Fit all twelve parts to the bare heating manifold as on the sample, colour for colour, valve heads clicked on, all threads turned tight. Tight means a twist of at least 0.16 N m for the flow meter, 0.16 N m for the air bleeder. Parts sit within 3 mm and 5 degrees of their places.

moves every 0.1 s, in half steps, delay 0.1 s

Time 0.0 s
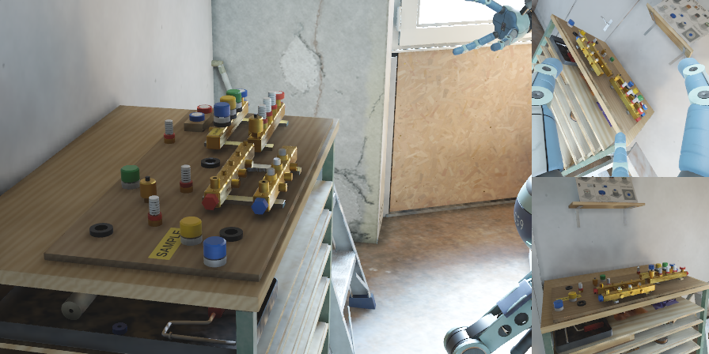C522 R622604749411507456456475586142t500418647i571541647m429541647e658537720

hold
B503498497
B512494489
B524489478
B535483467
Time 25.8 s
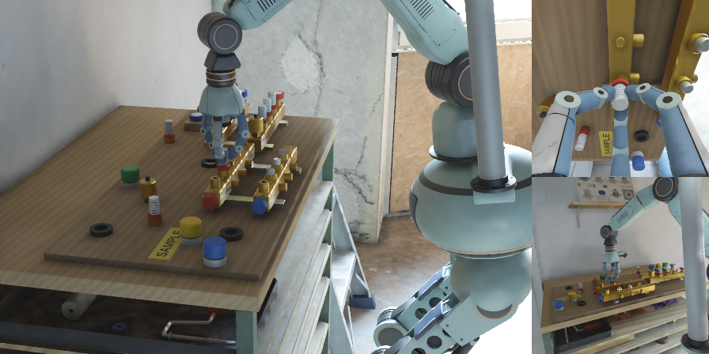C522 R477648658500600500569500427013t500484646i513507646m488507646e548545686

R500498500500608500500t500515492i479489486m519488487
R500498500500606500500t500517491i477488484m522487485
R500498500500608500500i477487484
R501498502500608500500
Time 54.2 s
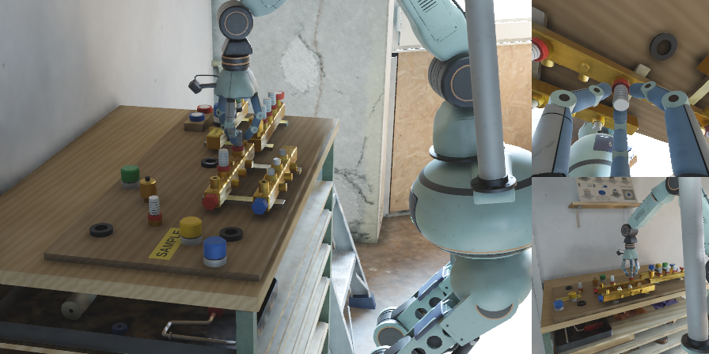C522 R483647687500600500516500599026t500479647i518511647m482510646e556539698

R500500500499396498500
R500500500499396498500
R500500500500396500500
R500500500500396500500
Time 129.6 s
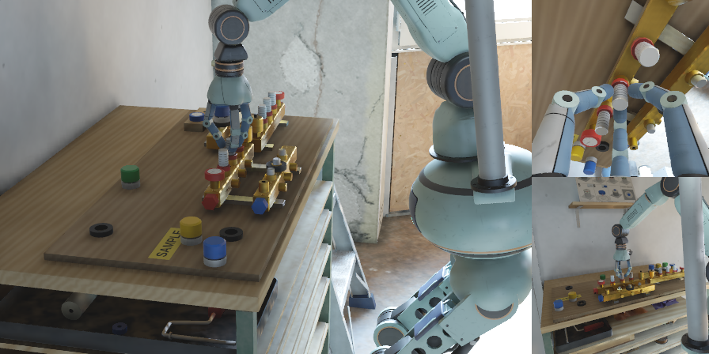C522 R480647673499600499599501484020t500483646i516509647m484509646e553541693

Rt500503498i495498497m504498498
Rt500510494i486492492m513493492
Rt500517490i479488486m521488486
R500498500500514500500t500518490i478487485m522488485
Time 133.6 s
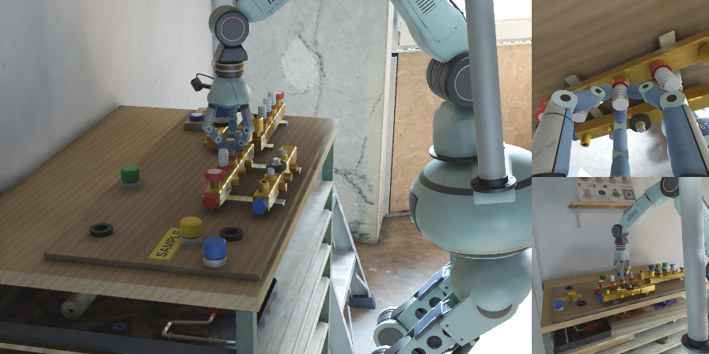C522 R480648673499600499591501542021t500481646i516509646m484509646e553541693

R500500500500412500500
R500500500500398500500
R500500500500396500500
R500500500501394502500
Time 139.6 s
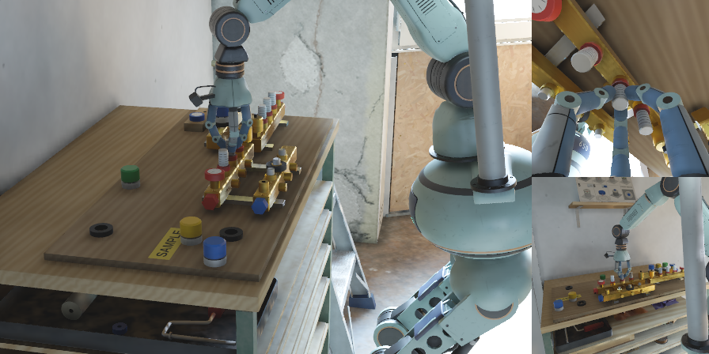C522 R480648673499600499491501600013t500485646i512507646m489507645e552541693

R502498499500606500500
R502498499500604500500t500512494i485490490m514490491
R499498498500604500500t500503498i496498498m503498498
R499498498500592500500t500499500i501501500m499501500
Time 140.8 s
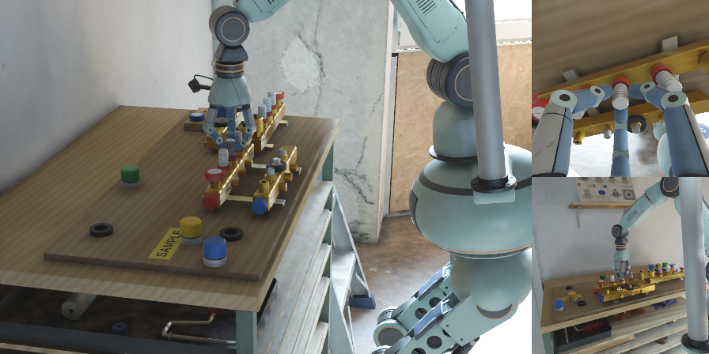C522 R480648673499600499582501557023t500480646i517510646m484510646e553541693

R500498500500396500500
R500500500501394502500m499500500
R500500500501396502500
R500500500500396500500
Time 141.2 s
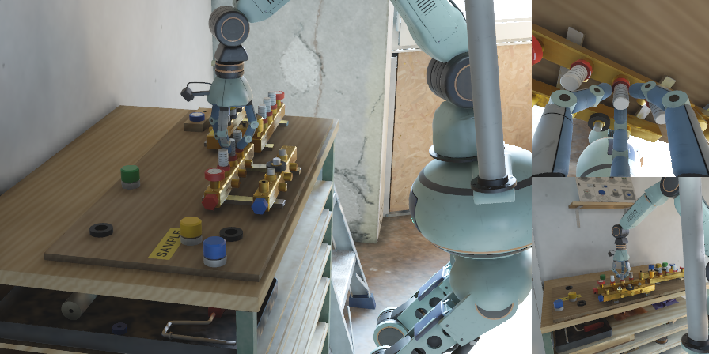C522 R480648673499600499518501598026t500479647i518511646m482511646e553541693

R500500500500394500500
R500500500500394500500
R500500500500394500500
R500500500500396500500
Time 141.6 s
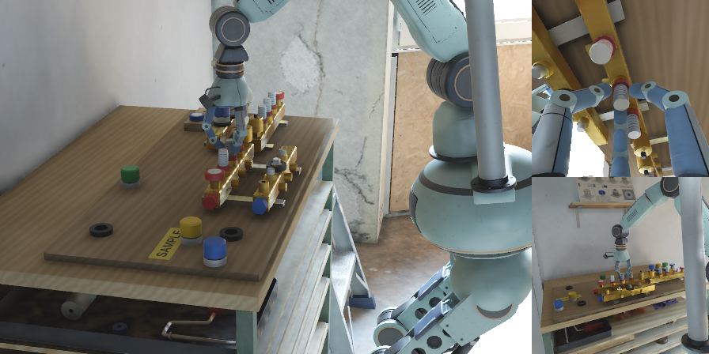C522 R480648673499600499443500582026t500479647i518511646m482511646e553541693

R501500502501396502500
R501500502501396502500
R500500500502394499500
R499500498502394499500
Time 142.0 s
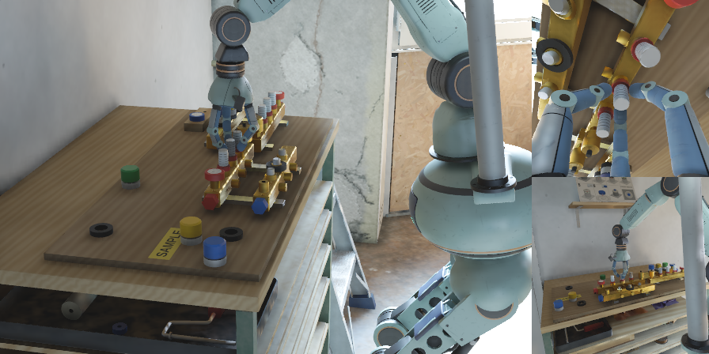C522 R480648673499600499400499507026t500479647i518511646m482511646e553541693

R500500500500396500500
R500500500500396500500
R500500500501396502500
R500500500501394502500
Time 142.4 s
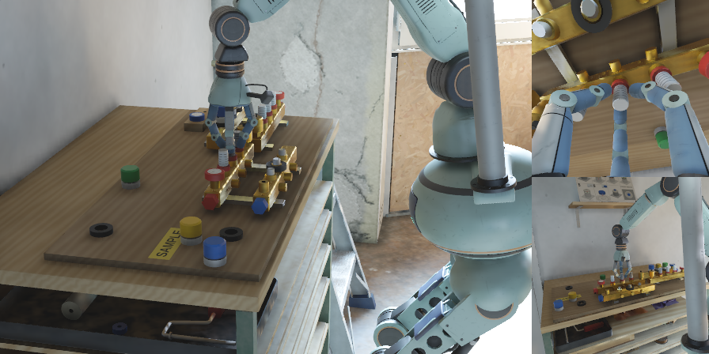C522 R480648673499600499418499442026t500479647i518511646m482511646e553541693

R500500500500394500500
R500500500500396500500
R500500500501396502500
R500500500501394502500
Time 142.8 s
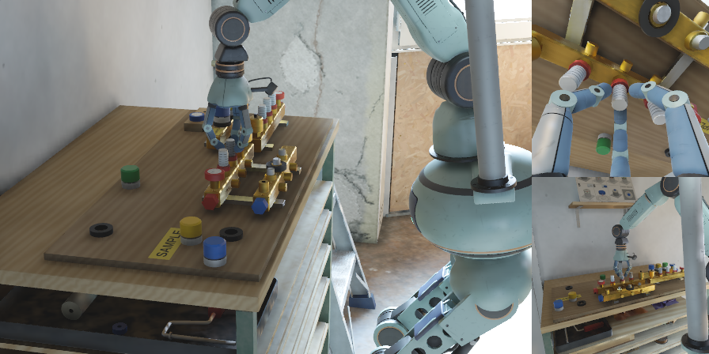C522 R480648673499600498483498401026t500479647i518511646m482511646e553541693

R500500500502396499500
R500500500502394499500
R500500500501396502500
R500500500501394502500
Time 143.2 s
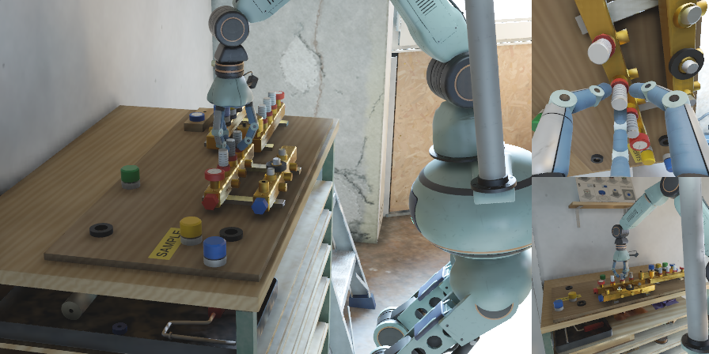C522 R480648673499600499558499419026t500479647i518511646m482511646e552541693

R500500500500394500500t500505500i496498500m504498500
R500500500500396500500
R500500500501408502500t500505500i496497500m504498500
R500500500501446502500t500501500i496498500m504498500
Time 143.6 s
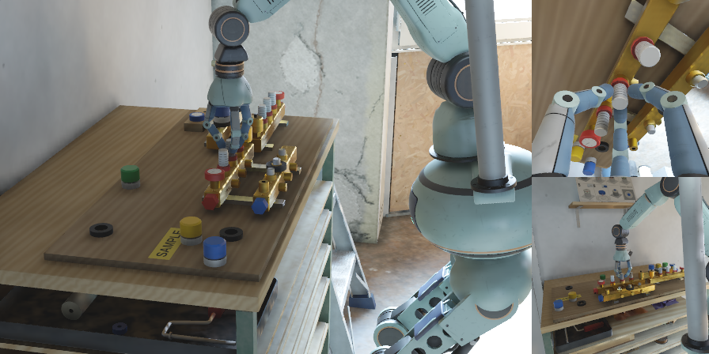C522 R480648673499600499599501484020t500482647i516509646m484509646e553541693

Rt500504498i496497498m504497498
Rt500512494i488492492m512493492
Rt500516491i483489488m517490488
R500500500499514498500t500514493i485490490m515492491
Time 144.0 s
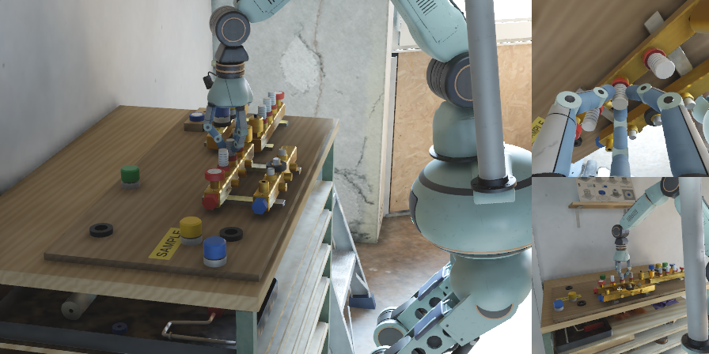C522 R480648673499600499600501508014t500484646i513508646m487507646e553541693

R500498500499554498500m514492492
R500498500500588500500i486491491
R502498499500602500500i485491490m514490491
R502498499500606500500t500515492i482490489m516489490
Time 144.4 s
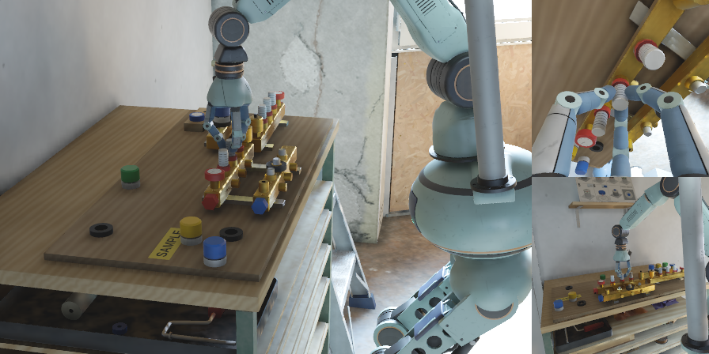C522 R480648673499600499596501472013t500485646i513507645m488508645e552541693

R500498500499608498500t500518490i480489486m518488487
R500498500499608498500t500519489i478488485m519487486
R503498501500606500500
R503498501500606500500
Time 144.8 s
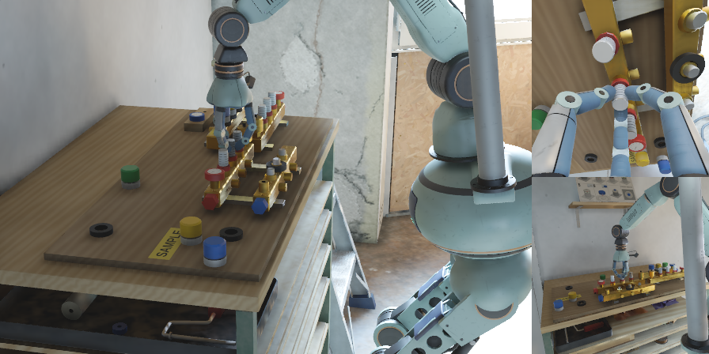C522 R480648673499600499538499407013t500485646i512507645m488508645e552541693

R502498499498606501500t500518490i479487485
R502498499497606499500
R502498499499606498500
R502498499499606498500
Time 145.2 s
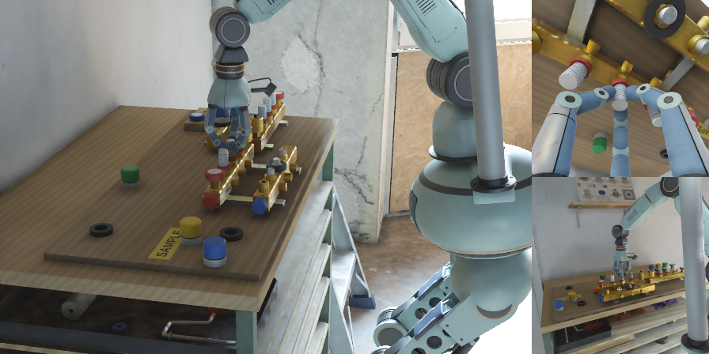C522 R480648673499600499470498405013t500485646i512507645m488508645e553541693

R502498499500604500500
R503498501500606500500
R502498499499606498500
R502498499497606499500
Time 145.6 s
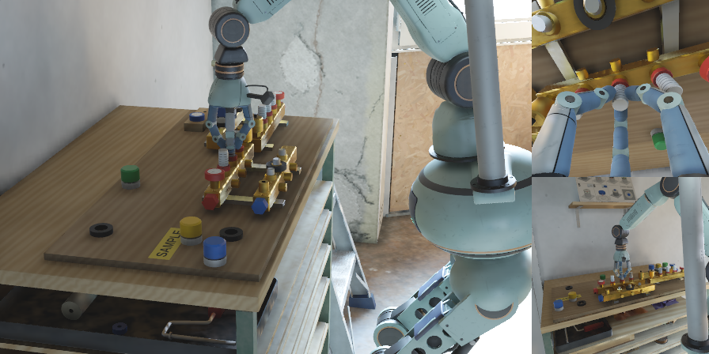C522 R480648673499600499411499455013t500485646i512508645m488508645e552541693

R502498499498608501500
R502498499500602500500
R502498499500582500500
R502498499500564500500m519485486
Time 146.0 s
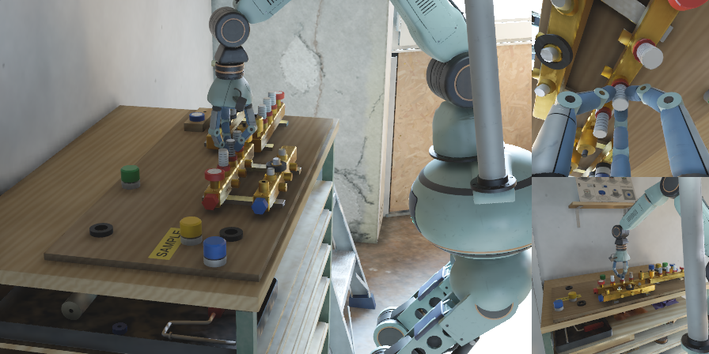C522 R480648673499600499405499531013t500486646i512508645m488508645e552541693

R502498499500556500500
R502498499499556498500
R502498499498554501500
R502498499498554501500
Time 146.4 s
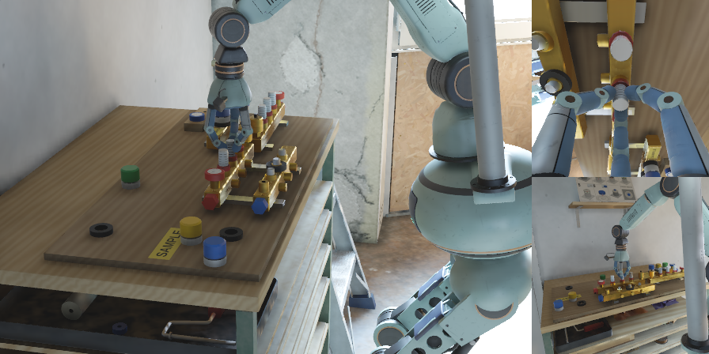C522 R480648673499600499428500570013t500486646i513507645m489508645e552541693

R501498497500556500500i477489485m517484487
R499498498500556500500
R499498498500556500500i474491484m514482487
R499498498500552500500
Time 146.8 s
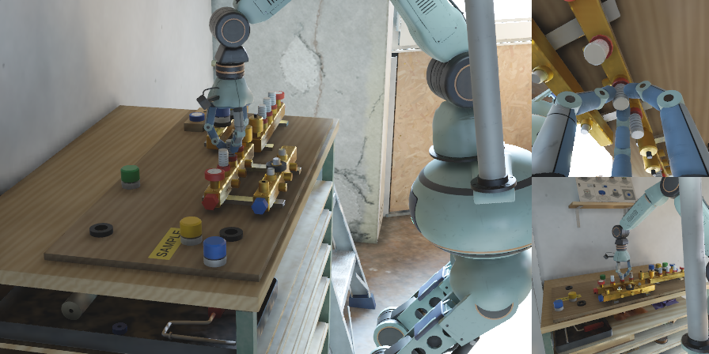C522 R480648673499600499462501593013t500486646i515504645m491510644e553541693

R499498498500538500500i473494484m512480488
R499498498500526500500
R499498498500520500500t501518490i472496484m510478488
R500500500500496500500
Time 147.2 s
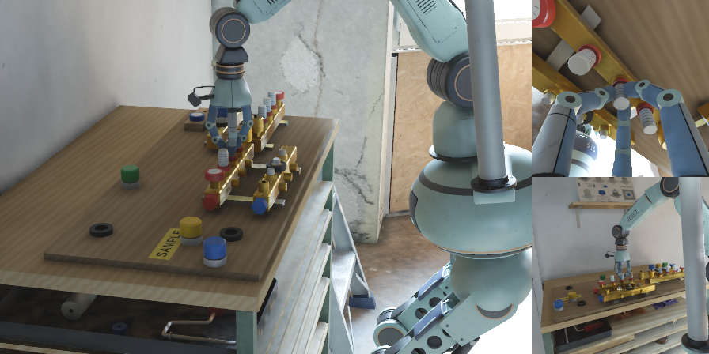C522 R480648673499600499491501600013t500486645i516503645m492511644e552541693

Rt501518490i471498484m510477487
Rt501518490m509476487
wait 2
R500500500500500500500t501513493i478498489m510485491
R500500500500498500500t500504498i493500498m502495498
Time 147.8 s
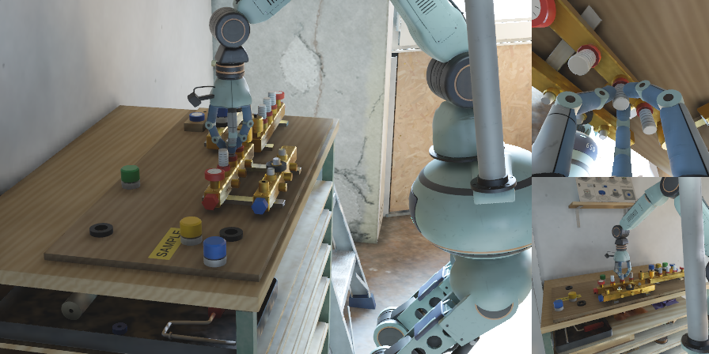C522 R480648673499600499488501599013t500486645i515504645m492510644e552541693

R500500500500498500500t500499500i501501500m499500500
R500496500500498500500t500497500i503502500m497501500
R500480500t500496500i503502500m497501500
R499460498t500500499i499500500m500499500
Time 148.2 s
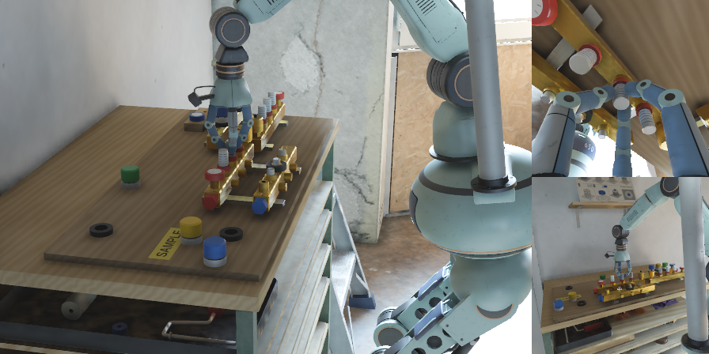C522 R480648673499600499486501599018t500483646i518505646m490512645e553541693

R494436494492506502500t500493500i506505500m492503500
R482422485481512504500t500483501i512510501m483507502
R462438464473516506500i512511501m482506502
R438466443469518506500
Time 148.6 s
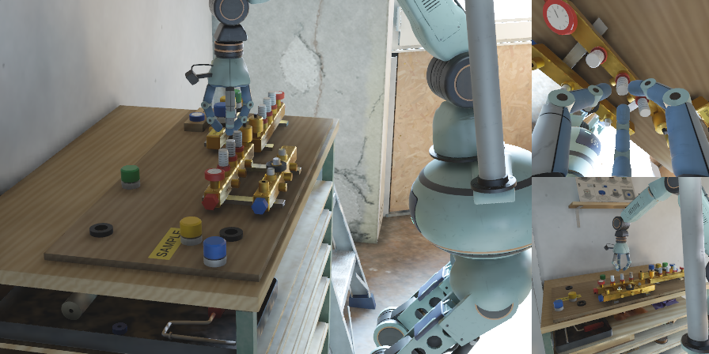C522 R479635671497600492490507599032t500475646i523509646m482514645e557538694

R428498433469520506500t500496500i504504500
R426520429469520506500m497501500
R429532430470520508500
R430538432468520509500i500501500
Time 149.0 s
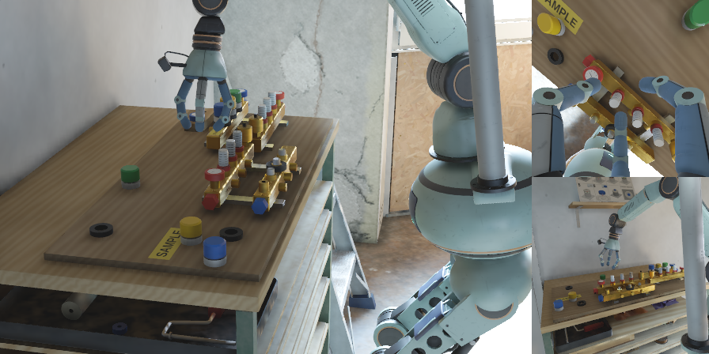C522 R464633657491595471504529596055t500464647i531517647m470518647e549543693

R431542433468520509500
R431544433468520509500
R430544432468520509500
R430544432468520509500
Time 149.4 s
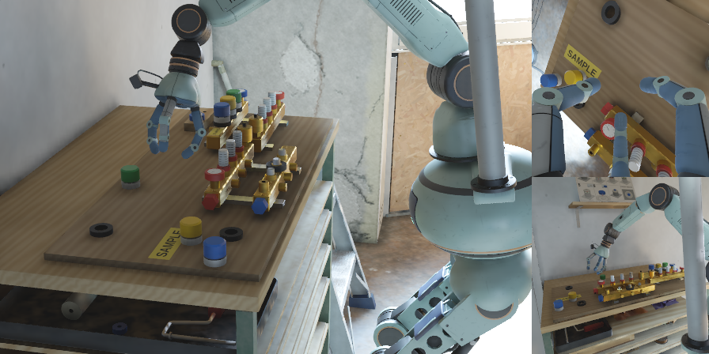C522 R449640642481586452515550585056t500464647i531518647m469518647e538553690

R431544433468520509500
R432546432468520509500
R437544437468520509500
R444542444467520507500
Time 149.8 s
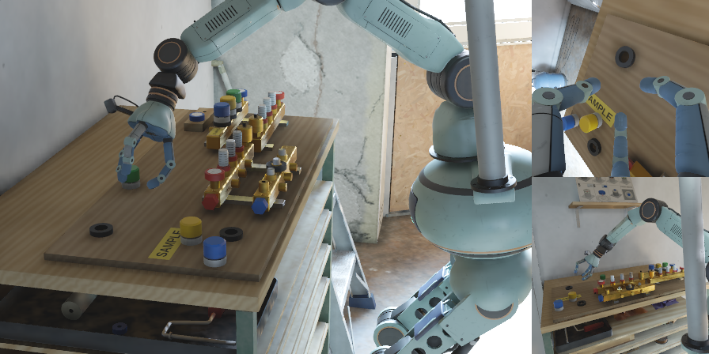C522 R434649627469572438523569568056t500464647i531518647m469518647e528566686

R459536459467520507500
R474530473470518508500
R489518488481512506500
R496508497493506504500
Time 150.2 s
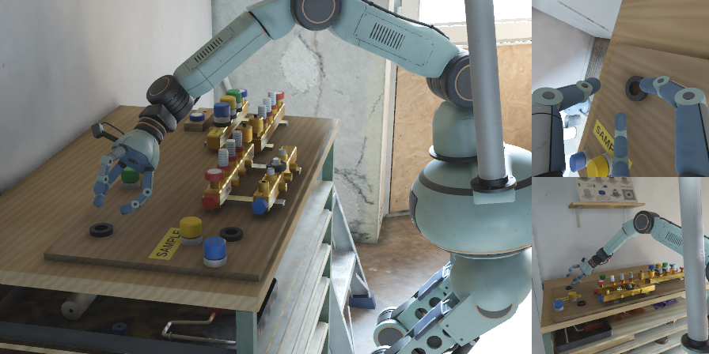C522 R424656617457555428528584547056t500464647i531518647m469518647e522577683

hold
hold
R496514489
R493528479
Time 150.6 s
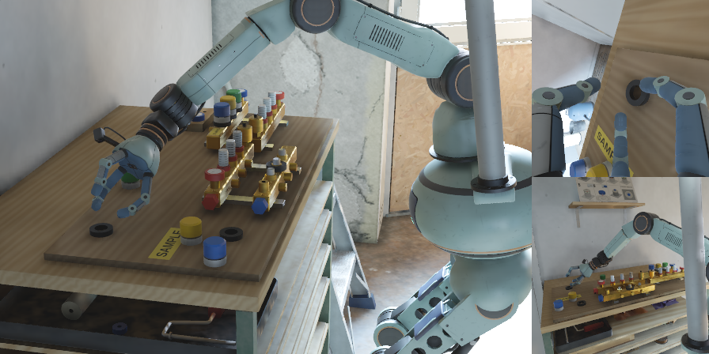C522 R423656617454552428528586544056t500464647i531518647m469518647e522577682

R489534476
R489530481
R490522487
R493514492
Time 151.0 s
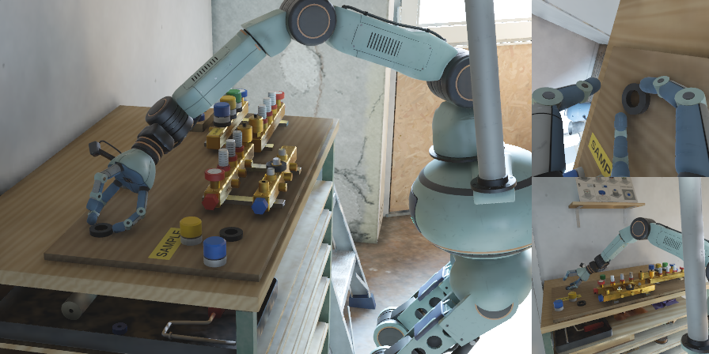C522 R421663612454552428528586544056t500464647i531518647m469518647e520584680

hold
hold
hold
Rt500505500i496499500m504499500
hold
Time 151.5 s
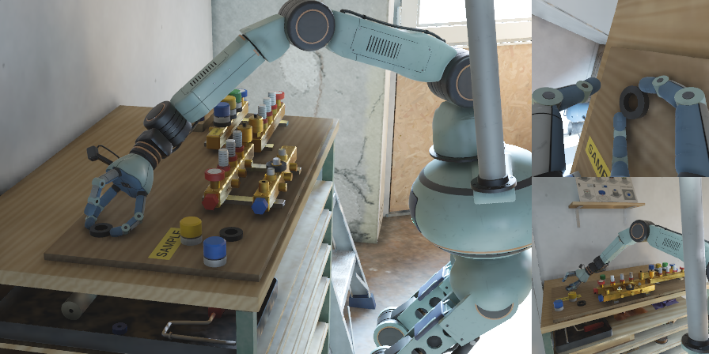C522 R421664611454552428528586544055t500464647i531517646m469517646e519586679

Rt500505500i496499500m504499500
Rt500504500i496499500m504499500
R499502498t500504499i494498499m506498499
Rt500511496i485492494m515492494
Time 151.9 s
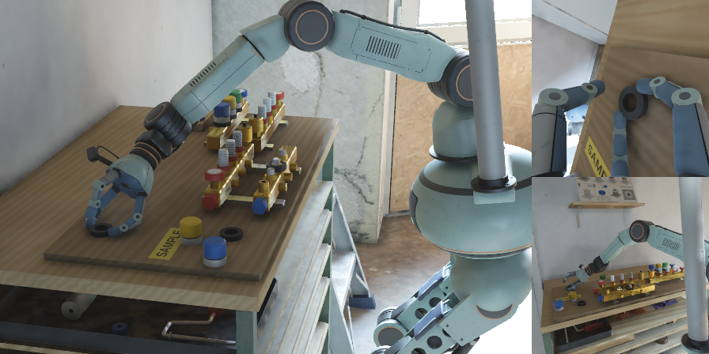C522 R420664611454552428528586544045t500471646i528515646m472515646e519586679

Rt500517493i476488489m524488489
Rt500515493i476488488m524488488
R505490502t500491504i500504502m501504502
R513474507i499508503m500506503
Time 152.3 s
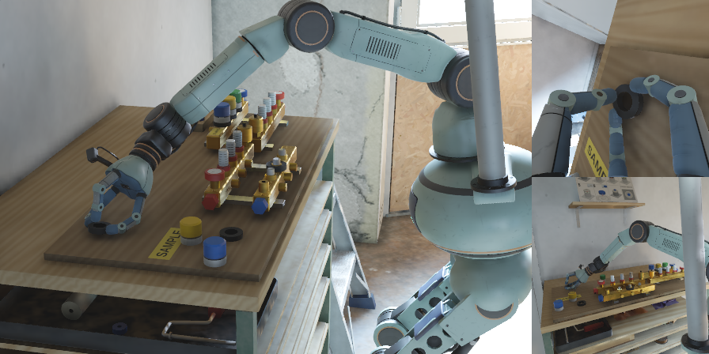C522 R420665611454552428528586544028t500487640i525506644m474506644e519586679

R532458516500498500500i499509503m500507503
R559452531i498506501m503506501
R580452540i497503500m504505499
R589456544i497501499m505504498
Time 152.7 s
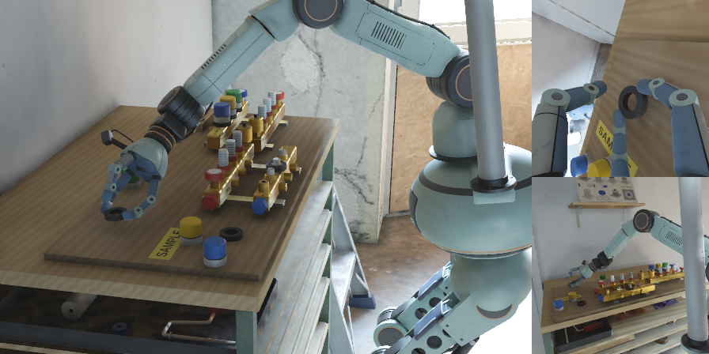C522 R430656616454551427527586544045t500472647i527517648m472515648e523575682

R593460547m505501498
R594464549i496499498m505500498
R595466548i495498498m505499498
R595464548i495497498m506498498
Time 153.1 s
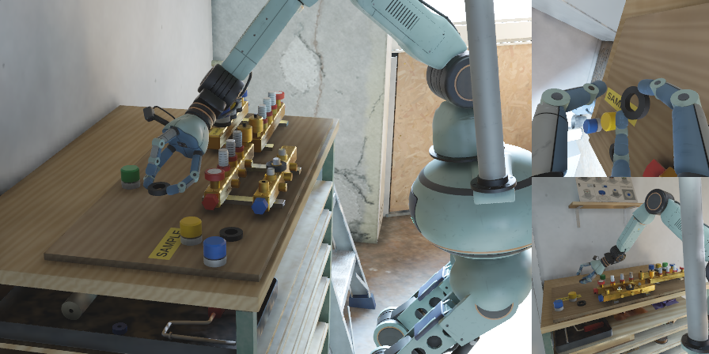C522 R450647626454551428527586544046t500472647i527517647m473518647e536556688

R595466548i494497499m506497499
R595466548i494497498m506497499
R595468548i493498498m506497499
R595470548i493498498m507497498
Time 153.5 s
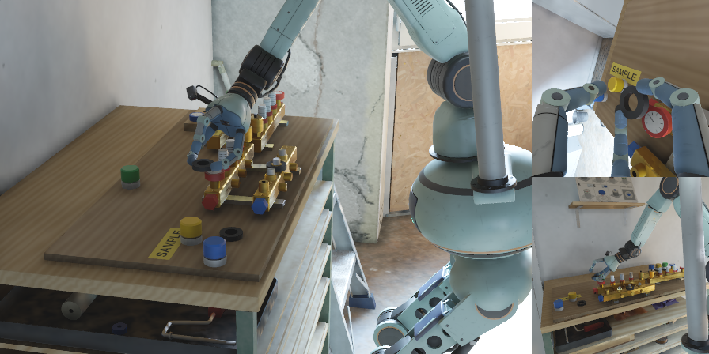C522 R470640637454551428527586544044t500472647i527515647m473516647e551542694

R596476549i493498498
R599488550i492498498m508498498
R589510544m508498498
R572538535
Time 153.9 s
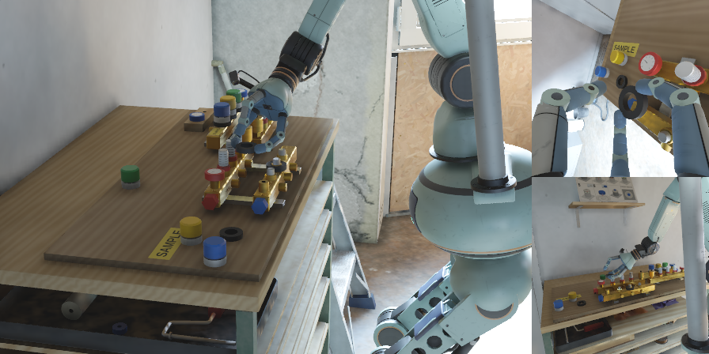C522 R491636648454551428527586544043t500472647i527515647m473515647e567533699

R550554525i491498498m509498498
R525552511
R507536505
Ri491498498m510498497
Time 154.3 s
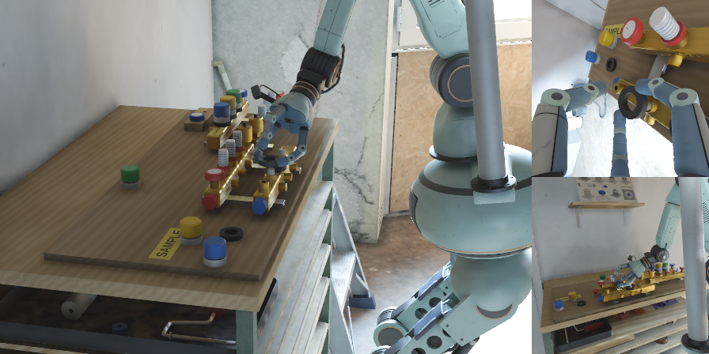C522 R500646652455552427527586544043t500472647i526514647m473514647e564534701

R500504500
Ri490498498
Rm511498497
hold
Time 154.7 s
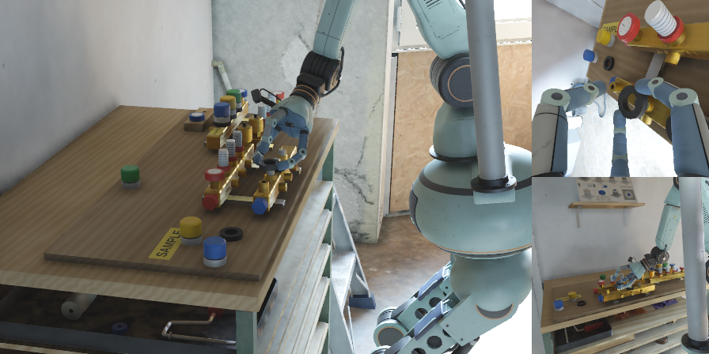C522 R500647652455552427527585544042t500472647i526514647m474514647e562535701

R502500503i489498497
R503500505
R503504505m512499497
R501508502i488498496
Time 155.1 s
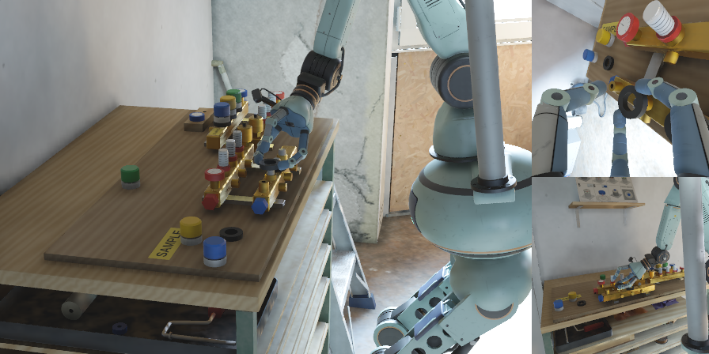C522 R501648653455552427527585544042t500472647i526514647m474514647e562535701

R500510500m512499496
R500510500
R500512500i488498496
R500512500m513499496
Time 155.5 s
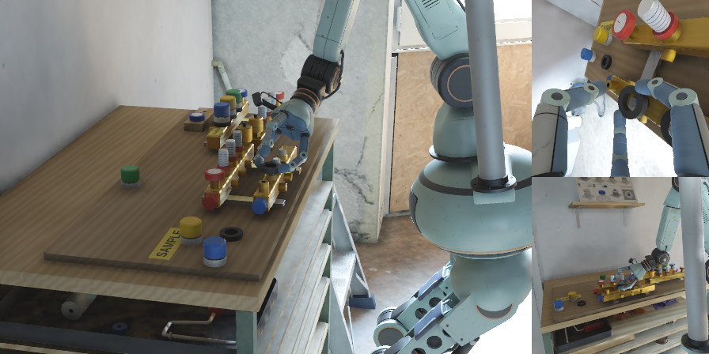C522 R501650653455552427527585544042t500472647i526514647m474514647e560536701

R500512500i487499496
R500512500
R500512500m514499496
R500510500
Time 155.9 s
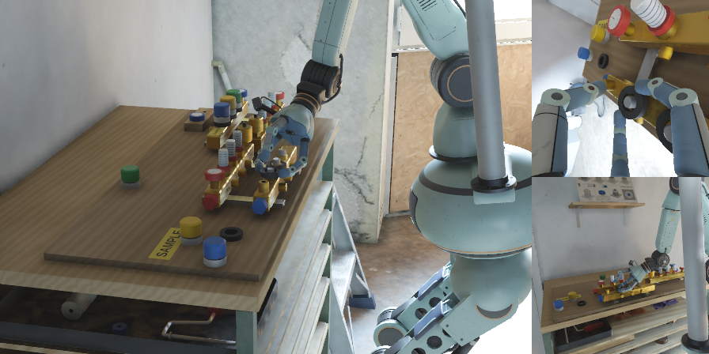C522 R501652653455552427527585544042t500472647i526514647m474514647e557538701

R500508500
R500508500i486499496m515498496
hold
R500502500t500494500i491502496m510501496
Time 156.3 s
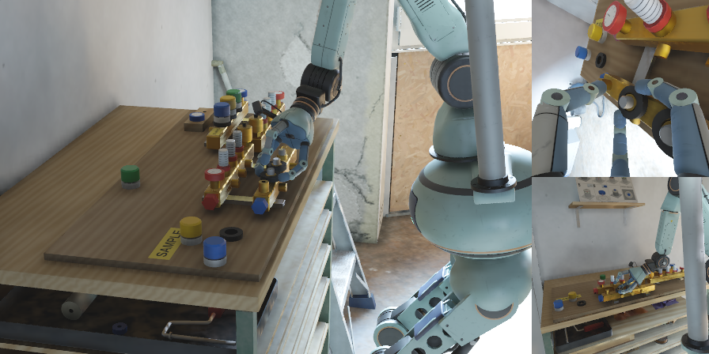C522 R501654653455552427527585544042t500472647i526514647m474514647e555539701

Rt500492500i494503497m508503497
Ri495504497m507504497
Ri495504498m506504497
Ri496504499m505504498
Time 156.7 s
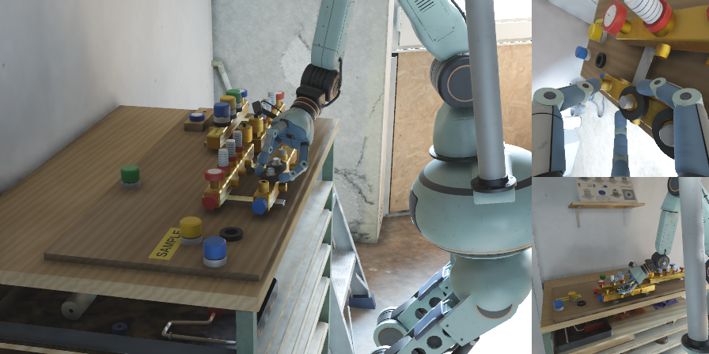C522 R501654653455552427527585544049t500464647i527516645m474516645e555539701

Rm504504498
Ri497504500m503503499
Ri498504500m502503500
Ri499504500m502502500
Ri499503500m501502500
Ri500502501m500501501
Rm499501501
R500500500500498500500i501501500m499501501
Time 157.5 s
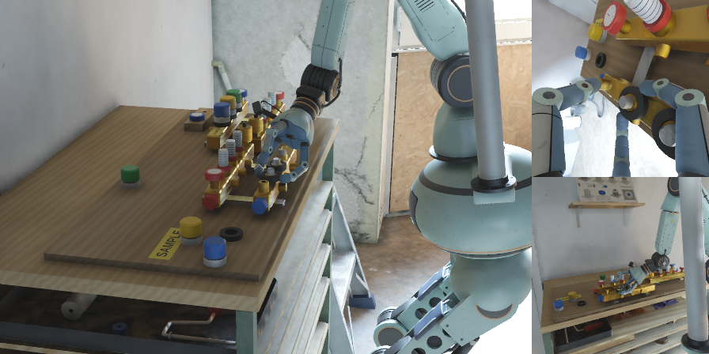C522 R501654653455552427527585544053t500464647i528520646m473519645e555539701

R500500500500496500500i501500500m498500501
Ri502499500m497499500
R500500500500498500500i502498500m497498500
R500500500500496500500
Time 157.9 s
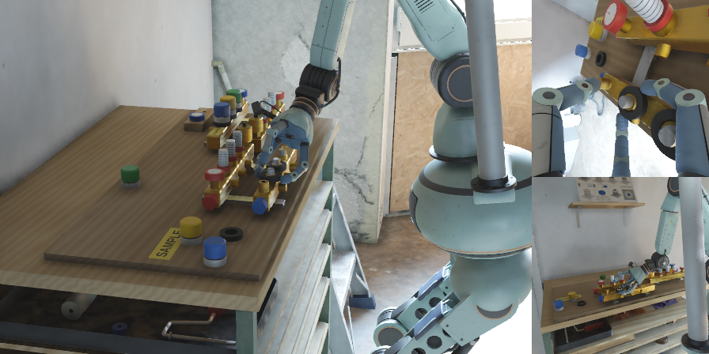C522 R501654653456552427527585545055t500464647i529520646m471519647e555539702

R500498500
R501484506
R503466505
R498454488502498499500
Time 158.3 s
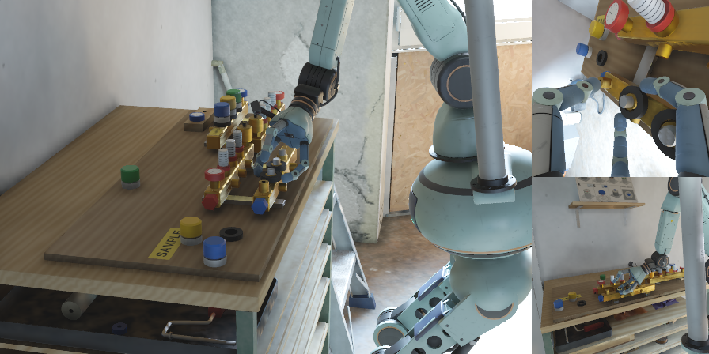C522 R501653654457552426526585545056t500464647i531518646m469518646e556538702

R487452464503498498500
R474470437505498497500
R467490416507498496500
R462504407509498495500
